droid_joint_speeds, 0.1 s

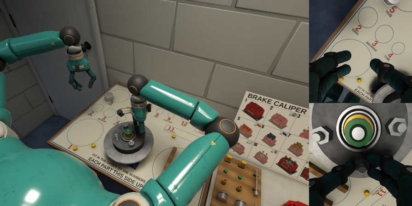R joints 117 54 -65 115 102 -98 46, 421 -67 133, 0 -1 -100, 74 67 -1, 16, tips 0 -16 145, 12 17 147, -12 17 146. L joints 125 83 -73 105 -69 101 1, 479 259 212, 0 0 -100, 62 -78 0, 27, tips 0 23 145, 12 -21 146, -12 -22 146. Torso joints 374. Base. Camera 19 -293 710, 68 28 -67, 42 -91 5

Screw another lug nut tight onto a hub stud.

[0.03, 0.02, -0.02, 0.00, 0.01, 0.02, -2.24, 0.91, 0.000, 0.000, 0.000, 0.000, 0.031, -0.008, 0.000, -0.019, 0.001, 0.04, 0.01, 0.02, -0.01, 0.02, 0.04, 0.00, 0.79, 0.000, 0.000, 0.000, 0.000, 0.000, 0.000, 0.000, 0.000, 0.000, -0.013, 0.000, 0.000, 0.00]
